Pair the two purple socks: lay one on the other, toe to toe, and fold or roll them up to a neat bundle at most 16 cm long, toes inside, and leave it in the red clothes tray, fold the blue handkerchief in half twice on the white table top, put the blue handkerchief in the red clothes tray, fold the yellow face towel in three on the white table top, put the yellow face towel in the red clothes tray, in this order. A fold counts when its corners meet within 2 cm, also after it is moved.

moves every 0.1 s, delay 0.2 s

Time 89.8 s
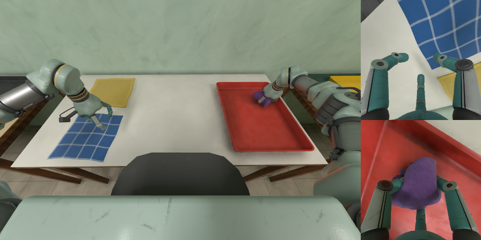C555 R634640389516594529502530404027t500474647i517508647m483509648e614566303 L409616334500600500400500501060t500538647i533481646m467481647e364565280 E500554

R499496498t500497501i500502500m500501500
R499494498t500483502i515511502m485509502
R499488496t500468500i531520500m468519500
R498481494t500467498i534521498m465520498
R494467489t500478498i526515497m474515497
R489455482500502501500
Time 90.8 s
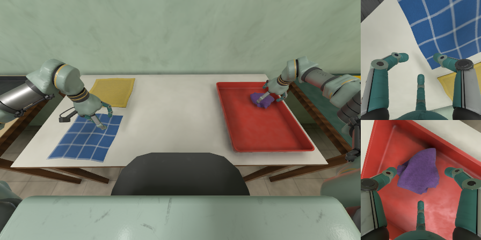C555 R630627384516594529500530405110t500437647i554531647m445531647e621558297 L409616333500600500400500501060t500538647i533481646m467481647e364565280 E500554

R448488457494529508500
R447492456494530509500
R447492456494531510500
R447492456494531510500
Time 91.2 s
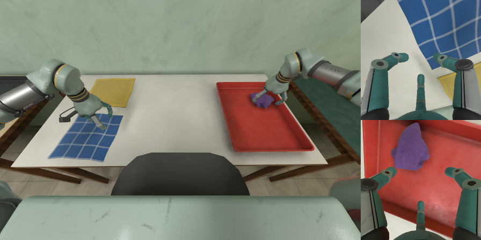C555 R616618371516596521473525407111t500437647i555532647m445531647e627552291 L409616334500600500400500501060t500538647i533481646m467481647e364565281 E500554

R447493456494531510500
R447493456494530509500
R447493456494530509500
R449493457494529509500
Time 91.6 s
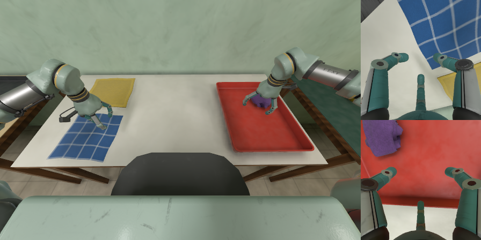C555 R598616357511599511441515421111t500437647i555532647m445531647e628551290 L409616334500600500400500501060t500538647i533481646m467481647e364565281 E500554

R456494463494526508500
R466495471495521506500
R479496482497513504500
hold
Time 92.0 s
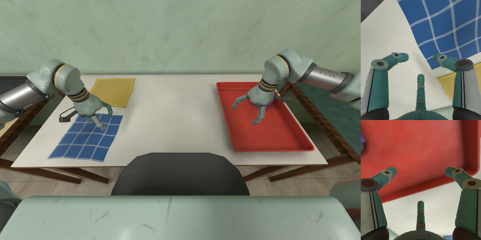C555 R581614343503600503417504444111t500437647i555532647m445531647e627552290 L409616334500600500400500501060t500538647i533481646m467481647e364565281 E500554

R497499496
hold
hold
hold
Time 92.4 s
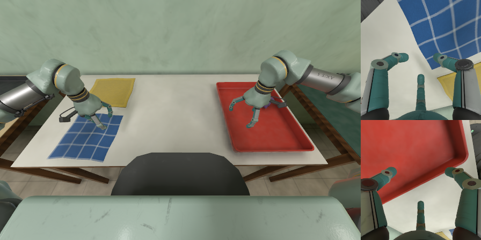C555 R576613339500600500411500454111t500437647i555532647m445531647e627553291 L409616334500600500400500501060t500538647i533481646m467481647e364565281 E500554

hold
hold
R501499500
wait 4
B499504500
B498511500
B497521500
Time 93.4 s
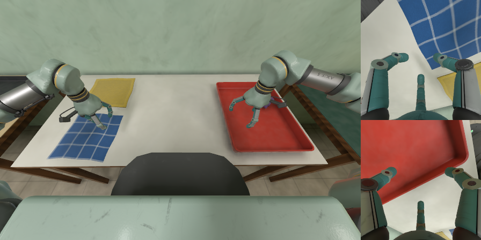C555 R576613339500600500411500454111t500437647i555532647m445531647e627554290 L409616334500600500400500501060t500538647i533481646m467481647e364565281 E500554

B496529501
B495537501
B494544501
B493552500
